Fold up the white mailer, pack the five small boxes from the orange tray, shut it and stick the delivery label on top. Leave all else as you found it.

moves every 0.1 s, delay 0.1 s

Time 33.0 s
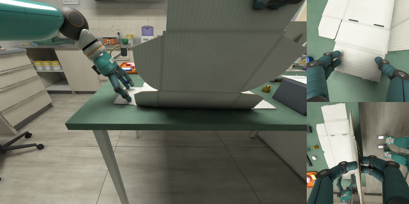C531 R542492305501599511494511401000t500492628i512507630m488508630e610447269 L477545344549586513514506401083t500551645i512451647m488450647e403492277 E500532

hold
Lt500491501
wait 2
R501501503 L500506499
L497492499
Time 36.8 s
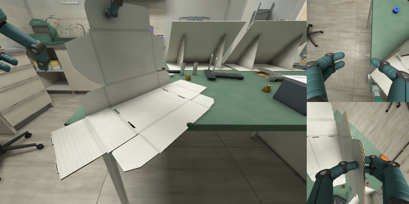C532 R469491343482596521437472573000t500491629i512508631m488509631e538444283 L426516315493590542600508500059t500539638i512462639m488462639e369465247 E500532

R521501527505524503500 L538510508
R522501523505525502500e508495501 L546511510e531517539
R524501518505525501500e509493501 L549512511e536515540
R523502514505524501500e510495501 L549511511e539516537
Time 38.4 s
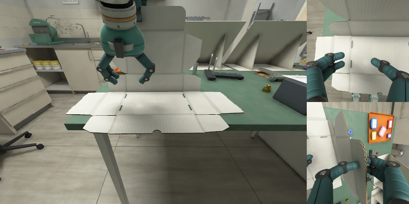C532 R488490361500591542500458591001t500491628i512509631m488509631e542442284 L482529327493590542600508500059t500539638i512462639m488462639e414483283 E500532

L501515511
L501520514e505505500
L501521515
Rt500506499 L502520515501500500500
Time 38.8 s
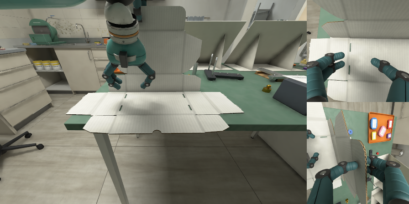C532 R488490361500591542500458591001t500491628i512509631m488509631e542442284 L483534331493591542600508500059t500539638i512462639m488462639e416485283 E500532

L502521514
L501520515
L501518513
L500511508501499499500
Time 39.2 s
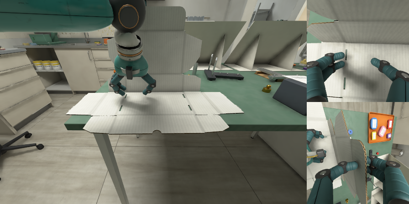C532 R488490361500591542500458591001t500491628i512509631m488509631e542442284 L483543338492590542600508500059t500539638i512462639m488462639e419489283 E500532

hold
L500500500500500500500
hold
hold
Ri500489492m500489493 L501502500
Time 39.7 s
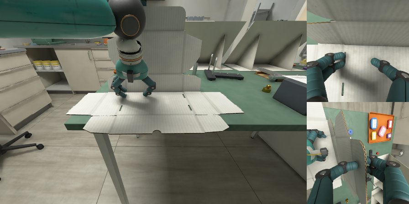C532 R488490361500591542500458591001t500491628i512509631m488509631e542442284 L483546339492590542600508501059t500539638i512462639m488462639e420490283 E500532

L501505500
L500507500t500501500
R500500501500500500500 L500500500
L499499500t500503501
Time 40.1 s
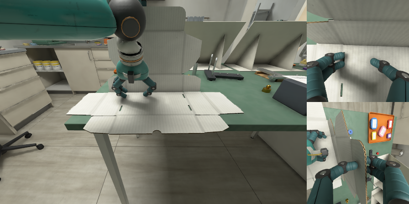C532 R488490361500591542500458591001t500491628i512509631m488509631e542442284 L484547340493590543600507501058t500537637i512462639m488462639e420491283 E500532

Lt500503501
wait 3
L500501500
L500504500
L500507500
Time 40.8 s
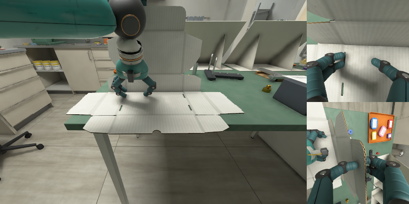C532 R488490361500591541500459591001t500491629i512509631m488509631e542442284 L483546340493590542600508501060t500540638i512462639m488462639e420490283 E500532

L499510500
L499512500
L498514499
L497515499t500504502
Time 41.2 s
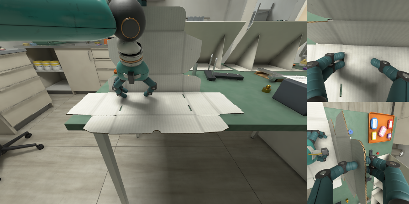C532 R488490361500591541500459591001t500491629i512509631m488509631e541442284 L484547340494590543600506501058t500537636i512462639m488462639e420491283 E500532

Lt500505503
Lt500506504
hold
Lt500507505
Rt500504500i500492494m500492495 L496515499
R500501506503500500500t500501500i500497499m500498499 L496516499
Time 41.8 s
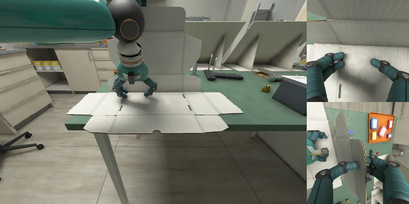C531 R488490361500591541500459591001t500491629i512509631m488509631e541442284 L484547340495590544600505501057t500537635i512462639m488462638e419492283 E500532

R500501509505500500500t500499500i500501500m500501500 L496518499t500507504
R501501511505500500500t500497500i500502500m500502500
R501500511505500500500t500496500i500503499m500503499 Lm500501501
R502495510504501500500t500495501i500504499m500504499
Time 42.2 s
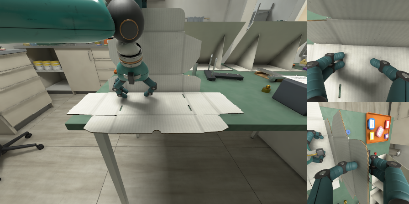C531 R488491363500589545500455589004t500490628i512511632m488511632e542443285 L484547340496590544600504501057t500537636i512462639m488462638e419492283 E500532

R504487507503501500500t500486502i500512498m500512498
R505477505502500500500t500488502i500511499m500511499
R507471502t500497500i500503499m500502499
R512473496t500494500i500506500m500506500
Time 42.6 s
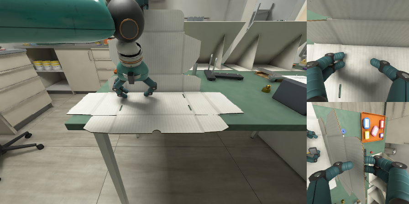C531 R489485366500587550500450587024t500479630i512520630m488520630e543441284 L484547340496590544600505501057t500537636i512462639m488462638e419492283 E500532

R517478488t500489502i500513504m500513504
R525487476498500500500t500484507i500517508m500517508e543476495 Lt500507504
R531495466497500500500t500487507e553477492
R534500461496500500500e555482489
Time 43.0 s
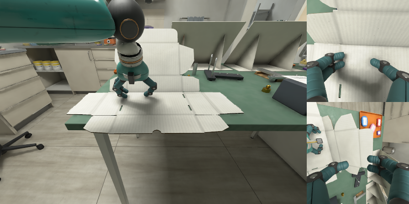C531 R495476362500587550500450587040t500471631i512528633m488528632e555432283 L484547340496590544600505501057t500537636i512462639m488462638e419492283 E500532

R535502460496500500500e552486486
R535503460496500500500t500499501m500501501e549489483
R535503459496499500500e547491481
R534506459496500500500e544494480
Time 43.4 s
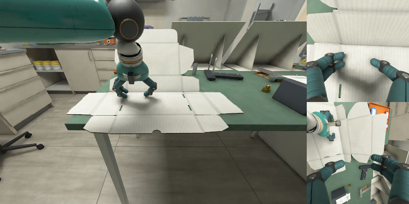C531 R512476342500588547500453588059t500461638i512538638m488538638e578426277 L484547340496590544600505501057t500537636i512462639m488462639e419492283 E500532

R532510460496500500500e540498480 L496519499
R525519461496500500500e533500482 Lt500508504
R517530463e524505488
R507541469e514511498
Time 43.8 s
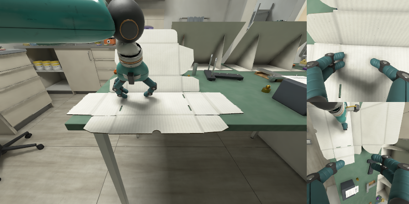C531 R526480324499590544500456590060t500461638i512538638m488538639e595424268 L484547340495590544600505501057t500537636i512462639m488462639e419492283 E500532

R498545474498500500500e504512505 L497520499
R494549477e498514510
R494549478e494515512
R494549477 L496519499
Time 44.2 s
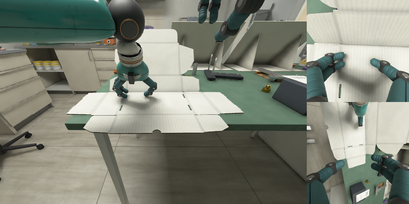C531 R527496312500591542500458591060t500461638i512538638m488538639e599429269 L484547340495590544600505501057t500537636i512462639m488462639e419492283 E500532

R494550477
R495549480499500500500 L496520499
R496549483
R497545491e488527515
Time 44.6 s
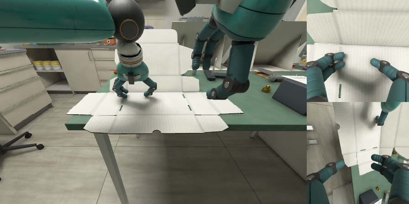C531 R524521301500591542500458591060t500461638i512538638m488538639e594439276 L484547340495590544600505501058t500537636i512462639m488462639e419492283 E500532

R499541497 Lm500500501
R500539502
R500538504
R500533507e494522506
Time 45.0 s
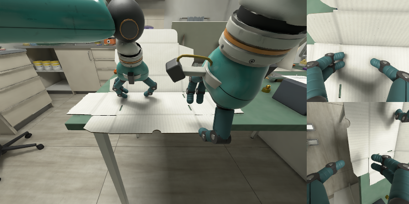C531 R523537298499591542500458591060t500461638i512538638m488538639e590451282 L484547340496590544600505501058t500537636i512462639m488462638e419492283 E500532

R500526510
R500515514
R500505517
R500501518
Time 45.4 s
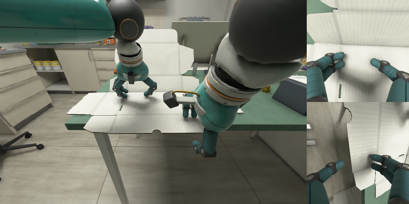C531 R523550302499591542499458591060t500461638i512538638m488538639e589459284 L484547340495590544600505501058t500537636i512462639m488462639e419492283 E500532

R500499517
R500495512
R500492506
R500494503
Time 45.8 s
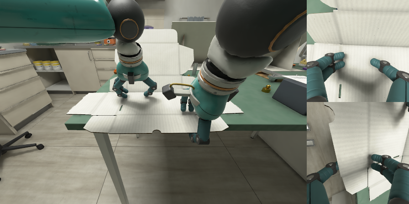C531 R523549308499591542499458591060t500461638i512538638m488538639e589458283 L484547340495590544600505501058t500537636i512462639m488462639e419492283 E500532

hold
hold
hold
R499491504t500504499i500499500m500499500 Lm500499501
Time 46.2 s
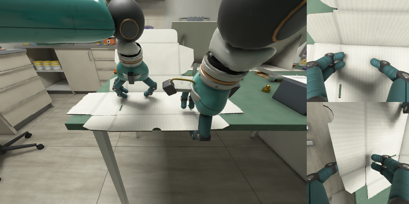C531 R523547308499591542500458591061t500459638i512538638m488538639e589457283 L484547340495590544600505501058t500537636i512462639m488462639e419492283 E500532

R499482505t500508498i500496499m500496499
R500478508t500514496i500491498m500491498e501481496
R500479512t500515495i500490498m500490498
R500482516t500517494i500489498m500489498
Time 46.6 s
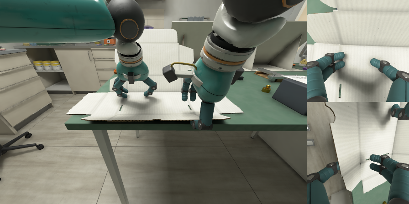C531 R523541309499591542499458591055t500463637i512534637m488535638e590452282 L484547340495590544600505501058t500537636i512462639m488462639e419492283 E500532

R499486520t500516494i500492498m500491498
R499489523i500494498 Lt500507504
R499491525t500509495i500496498m500496498
R500496526t500493497i500506496m500506495
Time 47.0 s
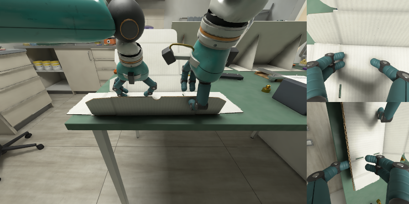C531 R523534317500591542499458591030t500476633i512523635m488523636e590448281 L484547340495590544600505501058t500537636i512462639m488462639e419492283 E500532

R500501526t500490497i500508496m500508495
R500506526500500500500t500489498e494504503
R501510523e494505504
R501508513t500497499
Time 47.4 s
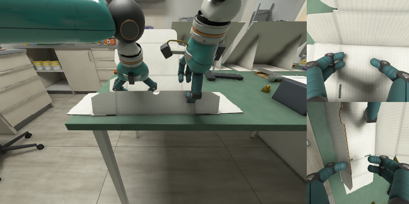C531 R523534326499591542499458591045t500467630i512529631m488529631e589449282 L484547340495590544600505501058t500537636i512462639m488462639e419492283 E500532

R501503501t500499499
R500494487t500501500
R500491474
R500494468t500504500
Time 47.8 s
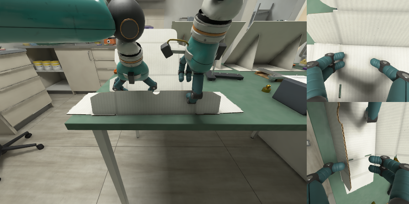C531 R523533324499591542499458591050t500464628i512531631m488531630e589448282 L484547340495590544600505501057t500537636i512462639m488462638e419492283 E500532

R501497467t500504500
R507486473t500504500e510485491
R512474482499503501500t500502501
R515480490496513504500 Lm500499502
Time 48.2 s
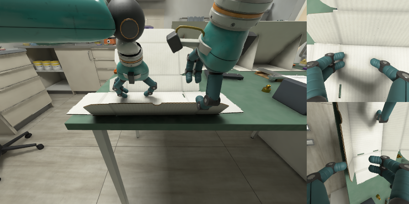C531 R525527311499590543500457590046t500468628i512531631m488531630e593444279 L484547340495590544600505501057t500537636i512462639m488462638e419492283 E500532

R515495494494523508500
R516504497493528509500
R518507497493530509500e513504493
R518508496493530510500
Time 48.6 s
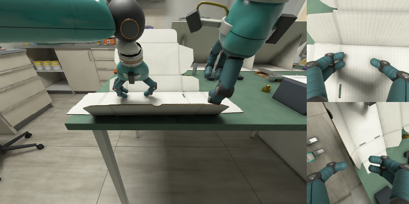C531 R532525307502594535536467587045t500468629i512531631m488531630e600442274 L484547340495590544600505501057t500537636i512462639m488462639e419492283 E500532

R518508496493529510500
R519508497493529510500 Lm500498501
R519508497493529510500 Lt500508504
R519508496493529509500
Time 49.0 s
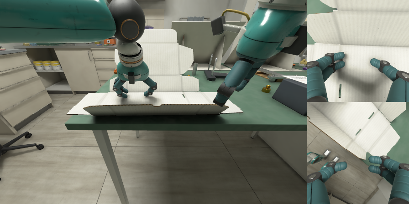C531 R541528304500597525575483564045t500468629i512531631m488531630e607445270 L484547340495590544600505501057t500537636i512462639m488462639e419492283 E500532

R518508496493528509500e518502485
R517507497494526509500
R514507498495522507500
R511506498496516505500
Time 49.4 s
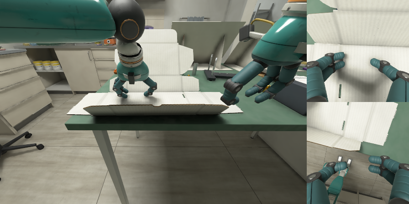C531 R549531302495598517596500530045t500468629i512531631m488531630e615447263 L484547340495590544600505501057t500537636i512462639m488462639e419492283 E500532

R507504499497512504500
R506503500498510504500
R506503500498509503500
R506503500498509503500
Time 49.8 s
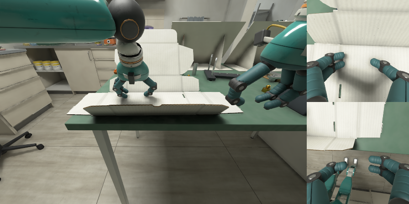C531 R552532301492599515599506513045t500468629i512531631m488531630e619448259 L484547340495590544600505501057t500537636i512462639m488462639e419492283 E500532

R506503500498509503500
R504503501498506502500
hold
hold
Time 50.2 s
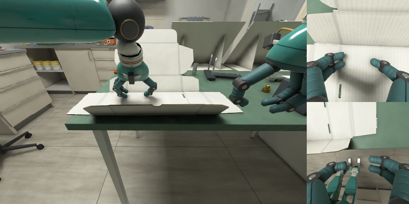C531 R554533300489598513599511500045t500468629i512531631m488531630e621449257 L484547340495590544600505501057t500537636i512462639m488462639e419492283 E500532

Lm500498501
hold
R500500501
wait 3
R500512503
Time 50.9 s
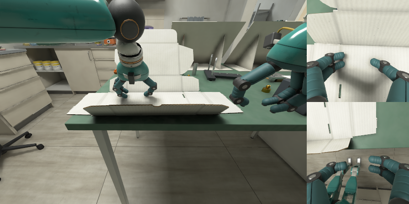C531 R554533300489599514599511500045t500468629i512531631m488531630e621449257 L484547340495590544600505501057t500537636i512462639m488462639e419492283 E500532

R500522505
R500527505
R500526506500499500500
R501522509501499500500e495508508
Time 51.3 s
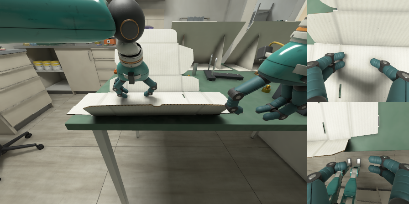C531 R554541301489599513599511501045t500468629i512531631m488531630e620452259 L484547340495590544600505501057t500537636i512462639m488462639e419492283 E500532

R503516514502500500500
R503507520503501500500
R504501525504501500500
R502498528506500500500
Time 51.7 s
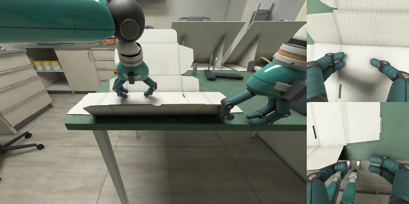C531 R555547306489598516599511501045t500468629i512531631m488531630e619455262 L484547340495590544600505501057t500537636i512462639m488462639e419492283 E500532

R499498528507500500500
R494496526506501499500
R489495523504501499500
R482493518503501499500
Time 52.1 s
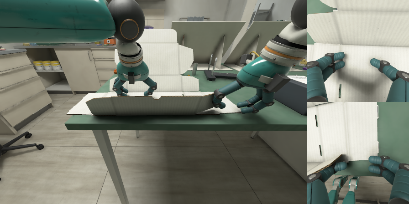C531 R554545317490596525599510502045t500468629i512531631m488531630e617456264 L484547340495590544600505501057t500537636i512462639m488462639e419492283 E500532

R478492512501500498500e482496516
R475494505500500497500e480495517
R474498500499500497500e480498516
R475503495499500498500
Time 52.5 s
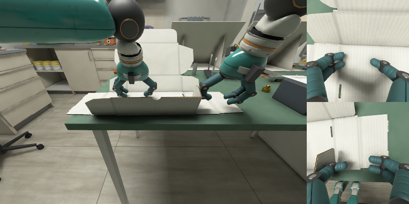C531 R547542322492596528600508502045t500469629i512531631m488531630e609455271 L484547340495590544600505501057t500537636i512462639m488462639e419492283 E500532

R477507492
R479512488500500499500 Lt500509504
R482513488e497531505
R489510492e504536500 Lm500497501
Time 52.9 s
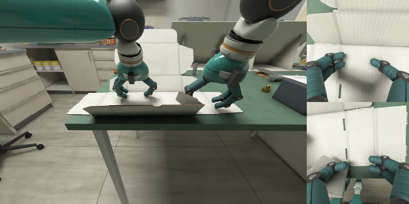C531 R535544318494596528600505502045t500469629i512531631m488531630e603457276 L484547340495590544600505501057t500537636i512462639m488462639e419492283 E500532

R497505498499500500500t500499501e504522498 Lt500509503m500497501
R501495510497500501500
R504489522495500502500
R508488530494499502500 Lt500508504
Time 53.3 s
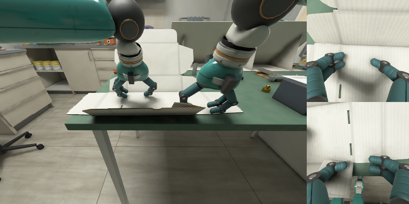C531 R532546316494596527600506502045t500468630i512531631m488531630e604467276 L484547340495590544600505501058t500537635i512462639m488462638e419492283 E500532

R513494533493499502500
R519501533493500501500t500501499
R525507530493500500500
R532509524495500500500 Lt500508504
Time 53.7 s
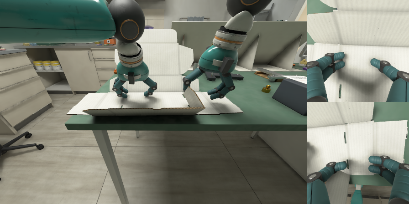C531 R538542329491598516600509501046t500468630i512531631m488531630e603466277 L484547340495590544600505501058t500537635i512462639m488462638e419492283 E500532

R537508518 Lm500497502
R541507516500500499500
R542506517e511500492
R538505526503500500500e505501496 Lm500496502
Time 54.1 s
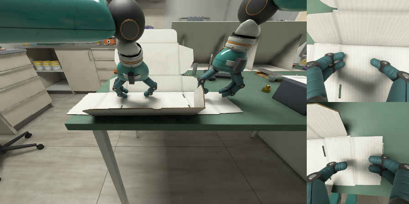C531 R554545337491599511600509501045t500469629i512531631m488531630e606469274 L484547340495590544600505501058t500537635i512462639m488462638e419492283 E500532

R532505535505500500500
R520506539504500499500
R508505538503501499500
R501502525
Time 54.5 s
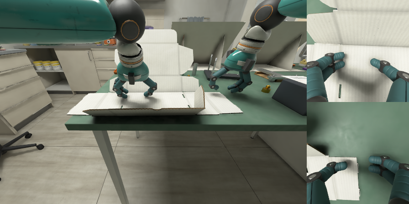C531 R567546348491598515600509502045t500469629i512531631m488531630e604471275 L484547340495590544600505501058t500537635i512462639m488462639e420492283 E500532

R500501510502500499500
R500501503 Lt500508505
hold
hold
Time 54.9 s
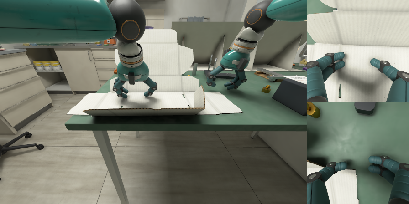C531 R568547356492598518600508502045t500469629i512531631m488531630e600473278 L484547340495590544600505501057t500537635i512462639m488462639e420492283 E500532

hold
hold
R499502502
Lt500509504m500497501
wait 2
R499502519501500500500
